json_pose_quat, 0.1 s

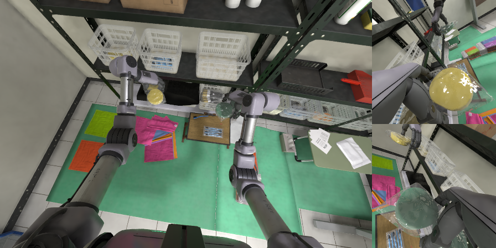R 580 -212 718, 2 2 -100, 81 59 3, 72, tips 16 0 124, 24 87 125, 5 88 126, -14 84 122, -36 83 109. L 646 220 725, 1 -3 -100, -35 94 -3, 74, tips 15 2 124, 24 -87 125, 5 -87 125, -14 -83 122, -36 -83 109. Base. Camera 216 5 1337, 36 3 -93, 8 -100 0
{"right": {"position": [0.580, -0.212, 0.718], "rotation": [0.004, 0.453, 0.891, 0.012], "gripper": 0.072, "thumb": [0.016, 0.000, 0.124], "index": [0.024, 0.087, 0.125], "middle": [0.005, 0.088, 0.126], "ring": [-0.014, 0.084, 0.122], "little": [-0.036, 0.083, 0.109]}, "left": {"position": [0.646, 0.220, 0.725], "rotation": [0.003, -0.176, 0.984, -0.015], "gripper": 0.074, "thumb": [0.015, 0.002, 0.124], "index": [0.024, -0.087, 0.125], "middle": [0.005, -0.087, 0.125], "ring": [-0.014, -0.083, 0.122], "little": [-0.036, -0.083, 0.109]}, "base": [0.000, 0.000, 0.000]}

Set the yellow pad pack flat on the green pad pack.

{"right": {"position": [0.580, -0.212, 0.697], "gripper": 0.057, "thumb": [0.015, 0.004, 0.124], "index": [0.024, 0.084, 0.125], "middle": [0.005, 0.087, 0.125], "ring": [-0.014, 0.081, 0.122], "little": [-0.036, 0.081, 0.109]}, "left": {"position": [0.646, 0.220, 0.703], "gripper": 0.059, "thumb": [0.015, -0.005, 0.124], "index": [0.024, -0.084, 0.126], "ring": [-0.014, -0.081, 0.122], "little": [-0.035, -0.082, 0.109]}}
